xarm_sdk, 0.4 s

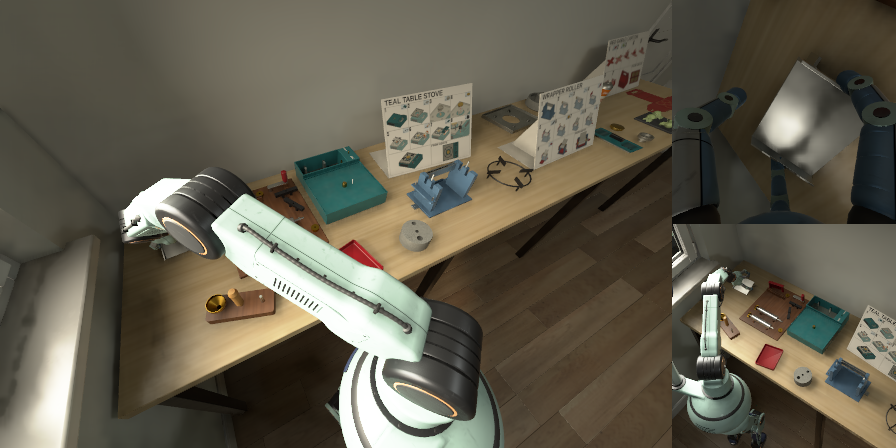R 745 191 54, 60 -17 -78, -76 20 -62, 112, tips 0 -52 150, 65 27 148, -65 26 148. Base. Camera 25 158 700, 46 -43 -78, -69 -73 0
arm.set_servo_cartesian([745.2, 191.4, 54.5, -141.5, -0.8, -105.2])
arm.set_gripper_position(673)
arm.move_thumb(0.0, -52.5, 150.5)
arm.move_index(65.3, 26.8, 148.2)
arm.move_middle(-64.5, 26.2, 148.2)
base.move(0.0, 0.0, 0.0)

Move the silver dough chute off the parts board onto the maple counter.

arm.set_servo_cartesian([745.7, 191.0, 45.0, -141.6, -0.9, -105.2])
arm.set_gripper_position(584)
arm.move_thumb(0.0, -53.2, 150.6)
arm.move_index(34.7, 19.9, 150.5)
arm.move_middle(-34.7, 20.1, 150.6)
